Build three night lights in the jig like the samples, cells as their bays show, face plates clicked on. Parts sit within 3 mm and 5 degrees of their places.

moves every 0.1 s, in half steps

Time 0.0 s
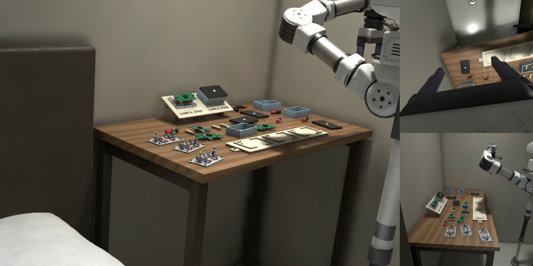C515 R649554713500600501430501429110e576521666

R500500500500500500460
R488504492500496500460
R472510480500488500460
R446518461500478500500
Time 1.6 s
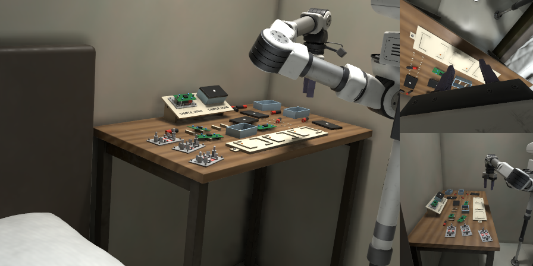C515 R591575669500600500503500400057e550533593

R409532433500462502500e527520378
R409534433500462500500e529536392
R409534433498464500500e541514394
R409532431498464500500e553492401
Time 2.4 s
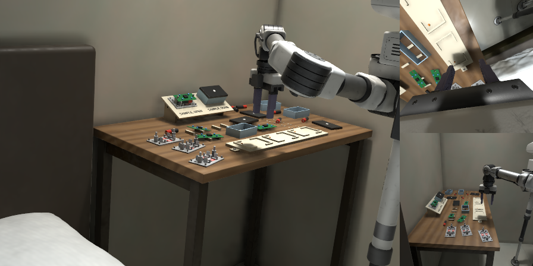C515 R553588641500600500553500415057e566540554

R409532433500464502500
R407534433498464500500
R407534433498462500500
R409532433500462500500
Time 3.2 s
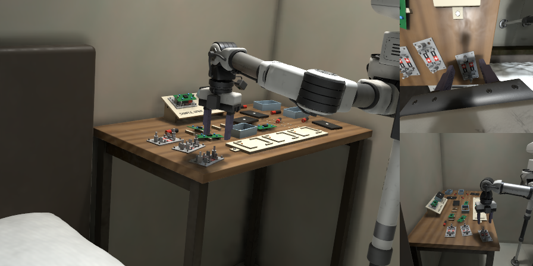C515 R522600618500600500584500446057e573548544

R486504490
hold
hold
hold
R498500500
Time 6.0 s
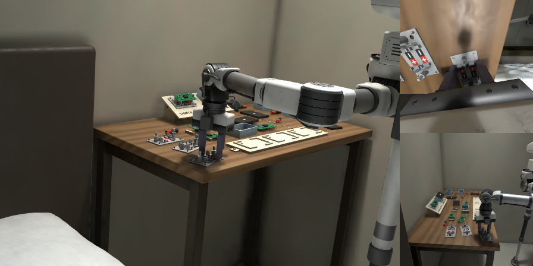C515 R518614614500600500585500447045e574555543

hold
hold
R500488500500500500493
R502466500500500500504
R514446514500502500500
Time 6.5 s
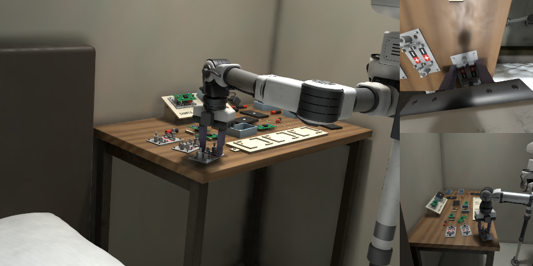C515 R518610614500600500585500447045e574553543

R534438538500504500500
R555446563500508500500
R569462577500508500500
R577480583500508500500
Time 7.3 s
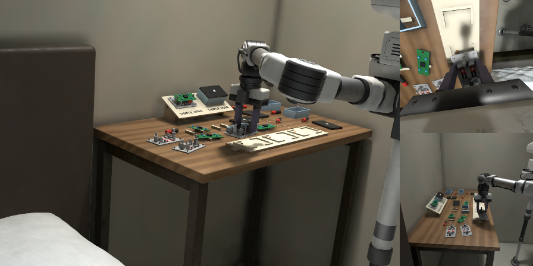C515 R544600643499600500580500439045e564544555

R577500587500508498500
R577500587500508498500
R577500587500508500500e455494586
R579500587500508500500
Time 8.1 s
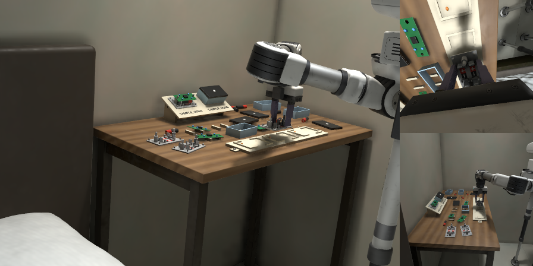C515 R577602680500600499572500431045e549540592

R539532546
R520526522502502498500
R508514508
hold
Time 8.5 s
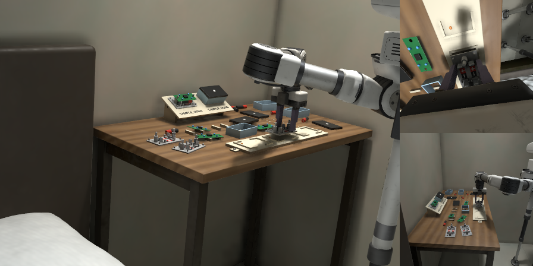C515 R581607684500600500571500430045e547542600

hold
hold
R498508498500502500500
R498514498500504500500
R498516500
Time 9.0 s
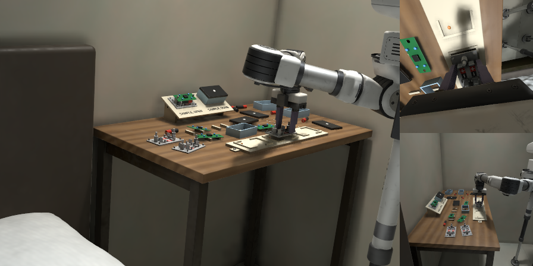C515 R581609684500600500570500428045e547543600

R500514500
R500514500
R500512500
R500510500
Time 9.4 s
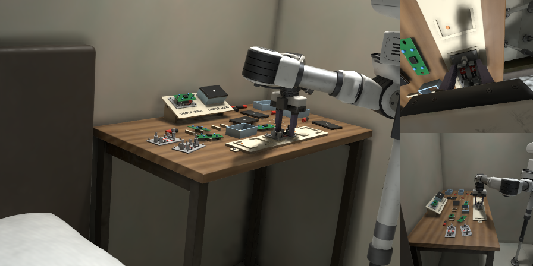C515 R581611684500600500570500428045e547544600

R500508500
R500506500
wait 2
R500500500
R500496500
R500494500504500496500
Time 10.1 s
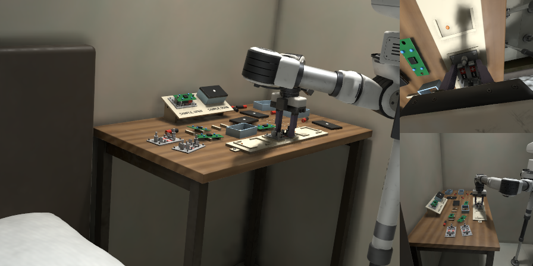C515 R581611684500600500570500428045e546544600

R500496500506500494500
R500498500506500494500
R500500502
R500504500
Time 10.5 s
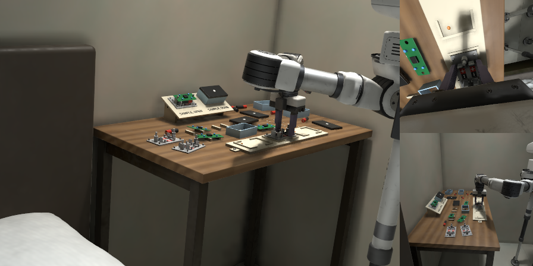C515 R581611684504600504570500428045e547546597

R500508500
R500508500
hold
hold
R500500500500500500513
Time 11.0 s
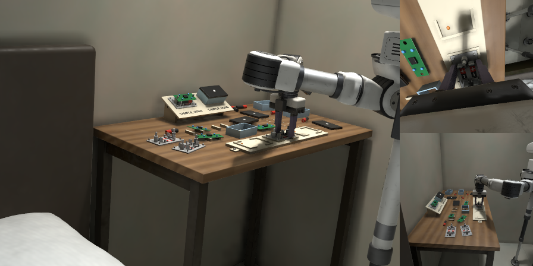C515 R581612684504600504570500428045e546547598

hold
hold
hold
R500488500
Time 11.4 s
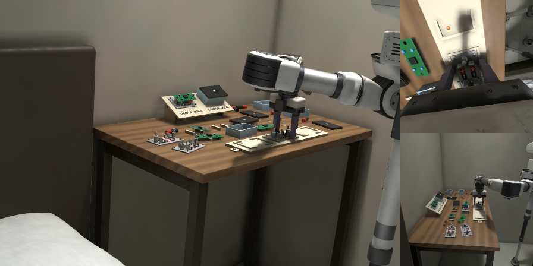C515 R581612684504600503570500428058e546547598

R500468500
R486454494500486500500
R458454484498462502500
R432466475498438502500
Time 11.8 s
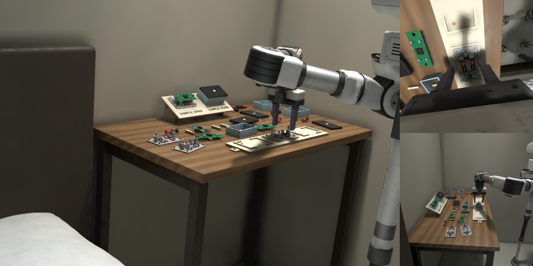C515 R577604683503600504577500436058e548542595

R414482469498422500500
R404494465498412500500e515492442
R400500463498410500500
R402500465498410502500
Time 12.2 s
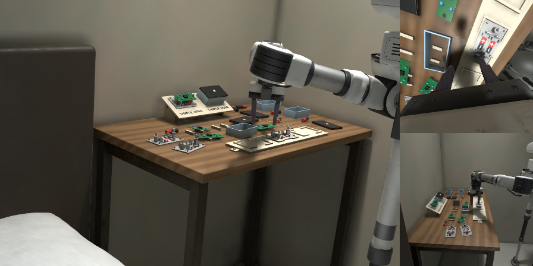C515 R559602676501600503599499489058e551540584

R402500465498410502500
R402500463498410500500
R402500463498410500500
R402500463498410500500
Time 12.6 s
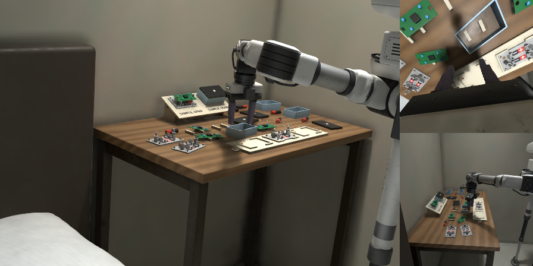C515 R539602668499600502586499550058e553537578

R402500465498412500500
R402502463498412500500
R402502463498410500500
R404500465498410500500
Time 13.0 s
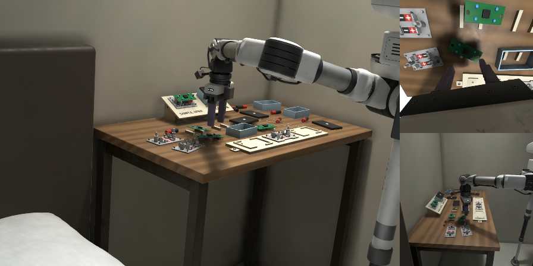C515 R522602661499600501548500588058e554535577

R404500465498410500500
R402500465500412500500
R402500465500412500500e490512520
R404502465500410498500
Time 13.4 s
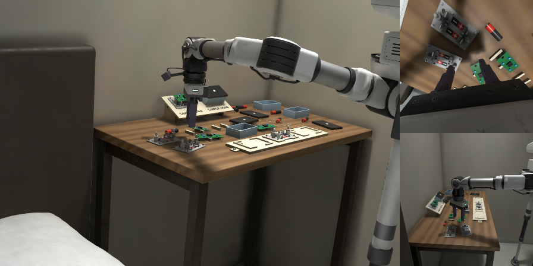C515 R499602653499600500479500598058e553536580

R404504465498410498500
R414504471498422500500
R434506477500440500500
R458506486500460500500
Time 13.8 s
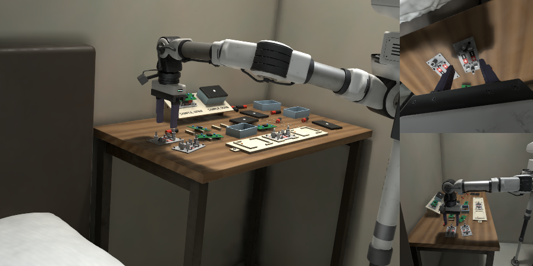C515 R483602647501600500431500573058e550539587

hold
hold
R500500500
hold
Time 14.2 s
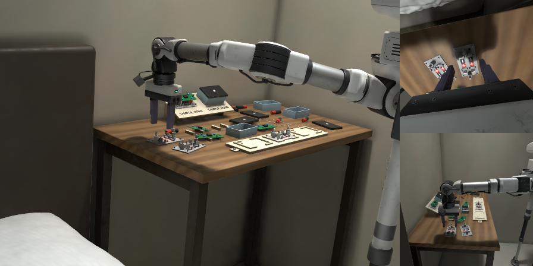C515 R480603646500600500426500567058e549539588

R500502498
R498512496
R496520494
R496520496
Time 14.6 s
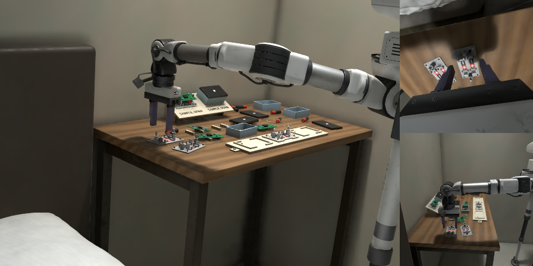C515 R480605645500600500426500567058e549540588

R500512498
R500512500
R500518500
R500524500
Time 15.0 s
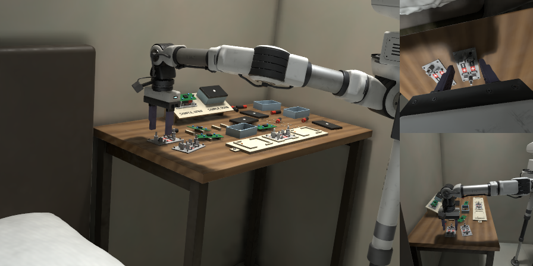C515 R479608645500600500426500567058e549542588

R502524500
R500522500
R500522500
R500518500
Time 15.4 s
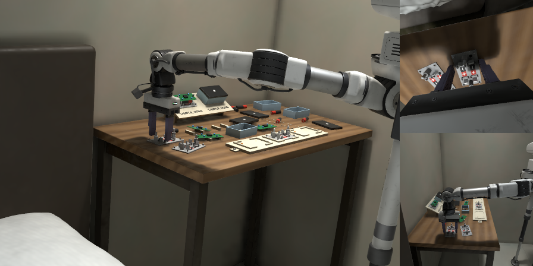C515 R480613645500600500426500567058e549544588

R500512500
hold
hold
R500500500
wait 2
R500500500500500500481
hold
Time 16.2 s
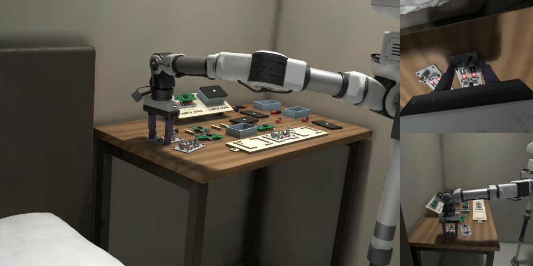C515 R479614645500600500426500567058e549545588

hold
hold
hold
hold
R502490500500500500493
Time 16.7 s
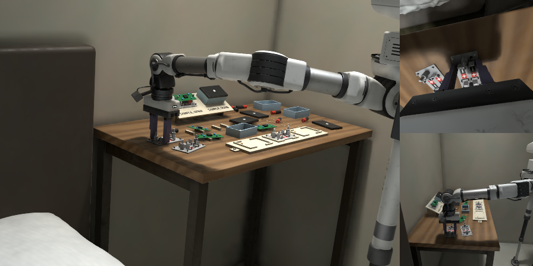C515 R480614645500600500426500567045e549545588

R502470500500500500504
R514444500
R532426502500502500500
R558422505
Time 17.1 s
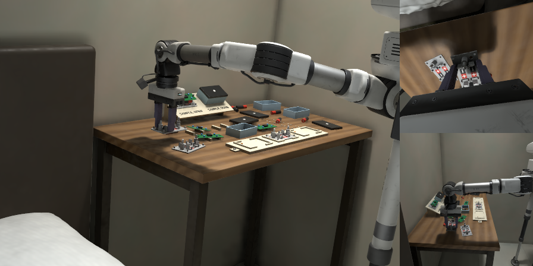C515 R484603645500600500426500568045e550539585

R580436507500502500500
R596456507500502500500
R606476509
R612488509500502498500e527486450
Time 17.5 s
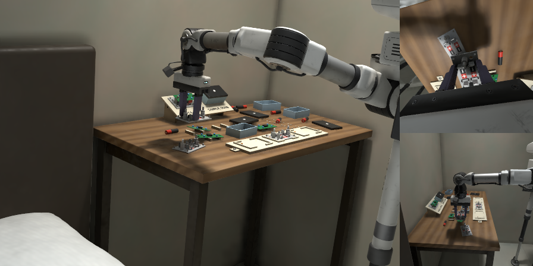C515 R503595647499600500427499568045e556529576

R612496509500502498500e521504452
R610500509500502498500e518504458
R610502509e520492466
R612506509500502500500e514506472
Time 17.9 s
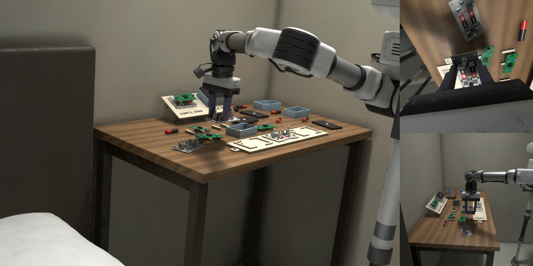C515 R525595649500600500428500569045e561528567

R610514509e508524472
R602528509500502498500e502526480
R590544509500502498500e498522492
R568552507
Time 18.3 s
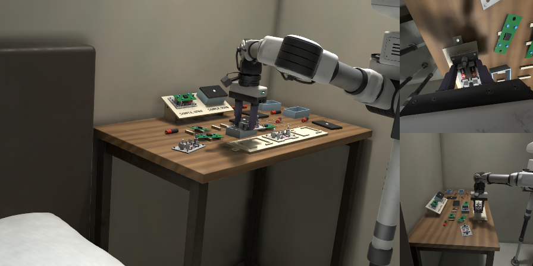C515 R545601651500600500429500570045e562532563

R540552504500502500500
R516536502
R504518500
R500504500
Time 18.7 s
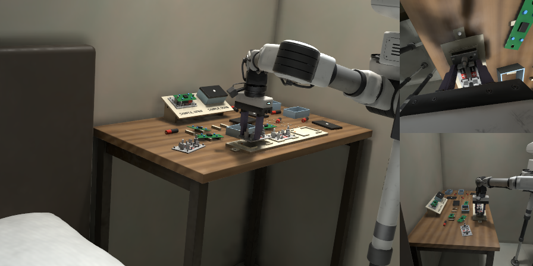C515 R549607651500600500429500571045e561535563

hold
hold
R498508498
R498514498
R498518498
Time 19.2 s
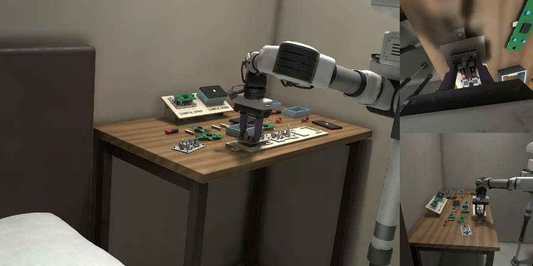C515 R548609651500600500429500571045e561536563

R500516500
R500514500
R500510502
hold
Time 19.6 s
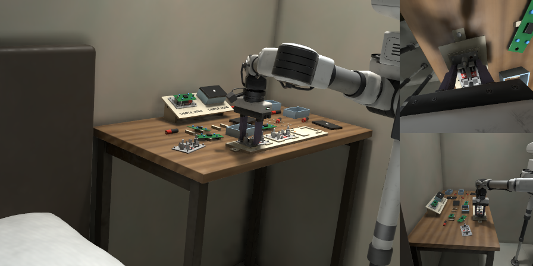C515 R548611651500600500429500571045e561537563

R500506500
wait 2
R500500500
R500496500
R500494502504500496500
R500496500508498492500
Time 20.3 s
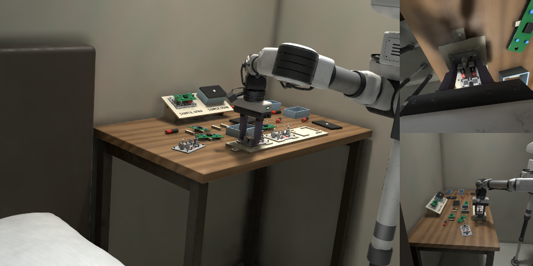C515 R548611651501600501429500571045e561537562

R500500500
R500502500
R500504500
R500506500
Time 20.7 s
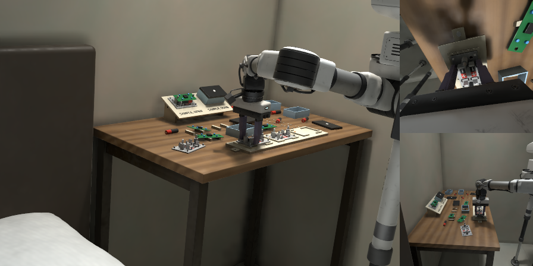C515 R548611651503600504429500570045e561539561

R500506500
R500506500
R500506500
hold
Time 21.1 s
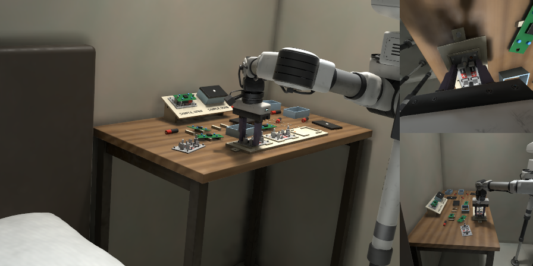C515 R548612651503600504429500570045e561539561

hold
R500502500500500498513
hold
hold
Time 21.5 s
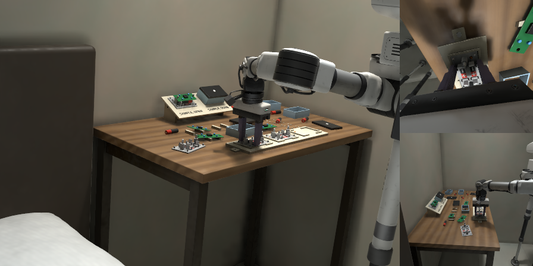C515 R549612651504600504429500570055e561539561

hold
hold
hold
R500490500
R500468500
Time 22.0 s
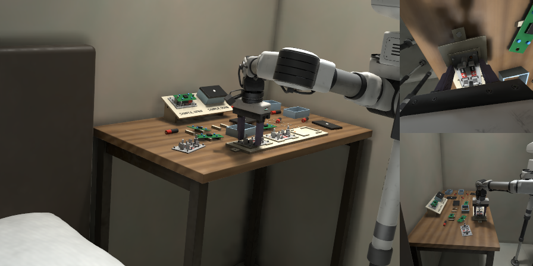C515 R548612651504600504429500570058e561539561

R478452492500498500500
R440452477498494502500
R406466465498488502500
R392482459498484502500
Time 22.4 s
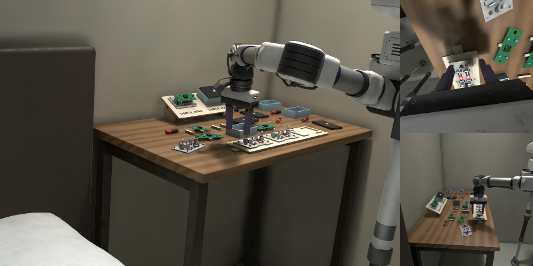C515 R535602646503600503425500566058e563535559

R388492457498484502500
R386498457498484502500
R386502459498484502500e486516514
R388504459496484502500e484516518
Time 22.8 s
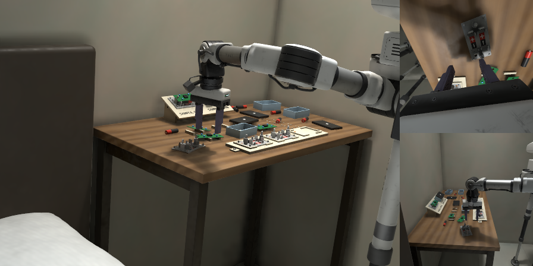C515 R516602638502600502419500558058e562537560

R404506463496486502500e484514520
R428508473498488504500
R456508484
hold
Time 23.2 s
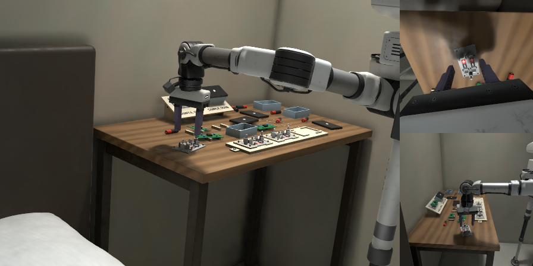C515 R500603632500600501414500551058e559539564

hold
R500500500
hold
R500502500
R500512500
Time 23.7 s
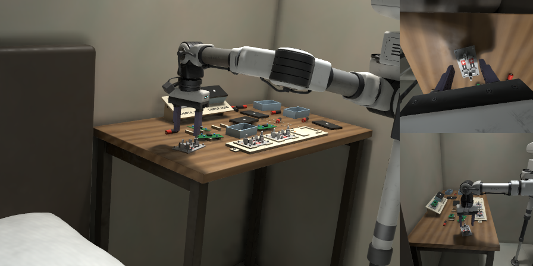C515 R500603632500600500414500552058e559539564

R500522502
R500528502
R500526502
R500524500
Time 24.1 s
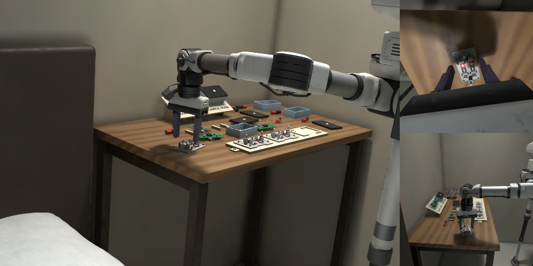C515 R500608632500600500414500552058e559542564

R500524500
R500524500
R500524500
R500518500
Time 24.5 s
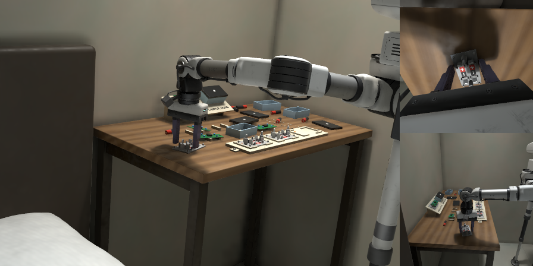C515 R500613632500600500414500552058e558544564

R500512500
hold
hold
hold
R500500500500498500481
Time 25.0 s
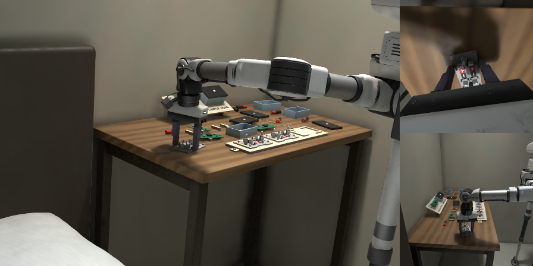C515 R500614632500600500414500552058e558545564

hold
hold
hold
hold
hold
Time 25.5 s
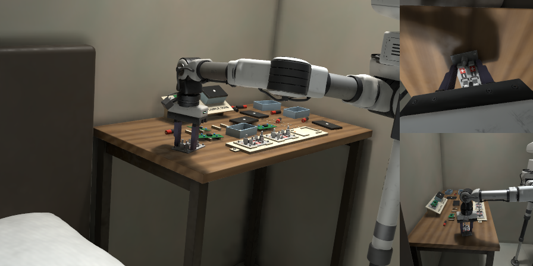C515 R500614632500600500414500551045e558545564

R502488500500502500493
R502470500500502500504
R514446508500518500500
R532430522500546500500
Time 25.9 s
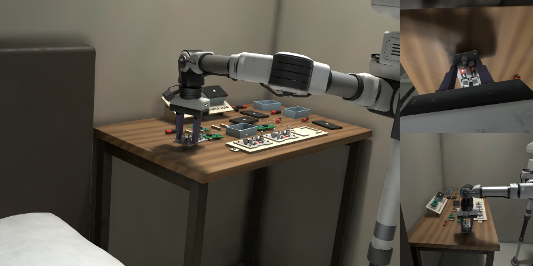C515 R501607633500600500419500558045e559542564

R556432541500568500500
R573448553500576500500
R585468561500578500500
R589482563500580500500
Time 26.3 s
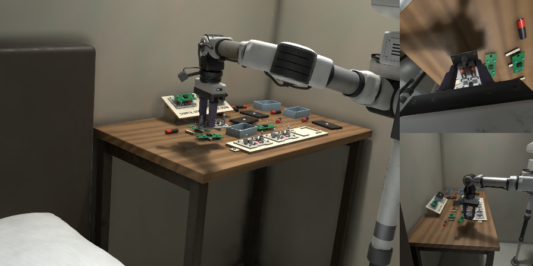C515 R516598644499600500459500591045e560536564

R591492565500580498500
R591498565500580498500e484512524
R591500565500580498500
R591502565502578500500
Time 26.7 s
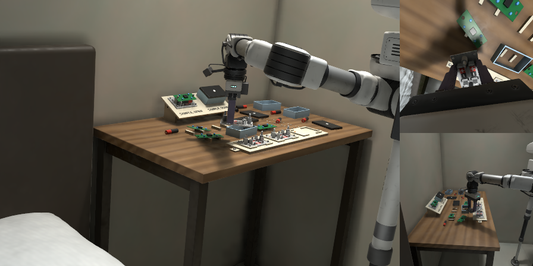C515 R535597658500600499514501599045e557538569

R591500567502578500500
R591500567500578498500
R591500565500578498500
R591500565500578498500
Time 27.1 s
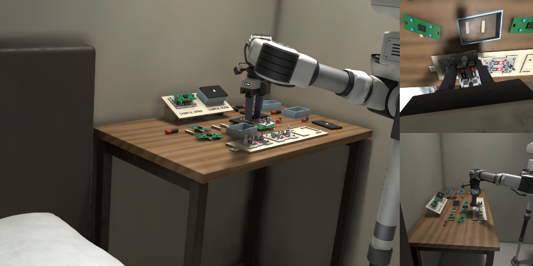C515 R553597671500600500564500577045e552538579

R591500565502580500500
R589500565500580500500
R589500565500578500500
R591500565500578498500
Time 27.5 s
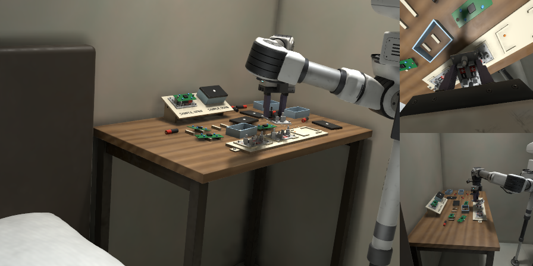C515 R572597685499600499595501531045e548539595

R591500567502578498500
R589500567502580498500e495516602
R589502567500580498500e499516604
R591508565500578498500e507516608
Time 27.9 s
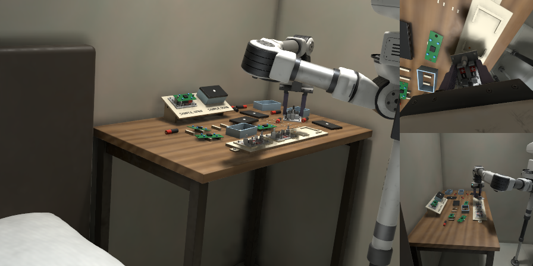C515 R590598698500600500597500476045e547542616

R587518563500576500500e513518606
R581530559502576500500
R562540545502564500500
R536544524500542500500
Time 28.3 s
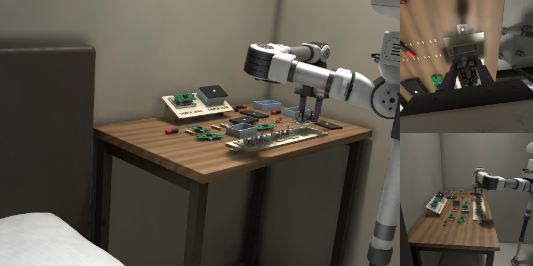C515 R605604709499600500575500434045e550546636

R512534510500522498500
hold
R500504500
hold
